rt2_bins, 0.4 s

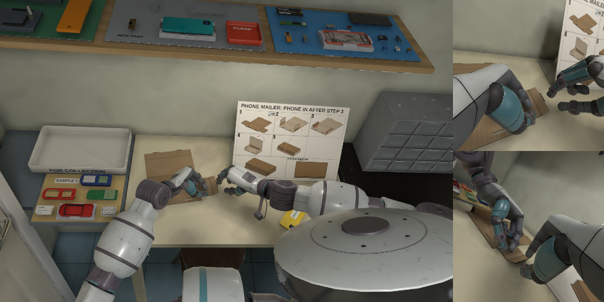R 661 106 43, 33 37 -87, 57 66 50, 8, tips 21 38 154, 23 78 155, 9 54 93. L 654 181 18, 3 -70 -72, -100 -6 2, 0, tips 24 -44 150, 24 -73 152, 9 -54 85. Base. Camera -101 236 1122, 65 -10 -75, -2 -99 11

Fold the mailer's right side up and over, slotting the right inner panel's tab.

0 128 128 128 128 128 128 238 128 128 128 128 128 128 128 128 128 128 128 128 128 128 128 213 127 135 129 126 119 129 128 128 134 128 128 128
